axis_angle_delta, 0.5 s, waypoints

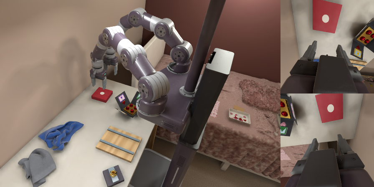R 536 -170 942, -1 0 -100, 99 15 -1, 68. L 523 -15 916, 0 0 -100, -99 -15 0, 68. Base. Camera -121 749 1676, 31 -71 -63, -88 -46 9

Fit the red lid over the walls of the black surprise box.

right position: -0.6 -0.1 0.4; rotation: 0.36 -0.93 -0.07 0.3
left position: -0.6 -0.1 0.4; rotation: 0.40 -0.91 -0.12 0.3
base: 1.7 0.3 1.3
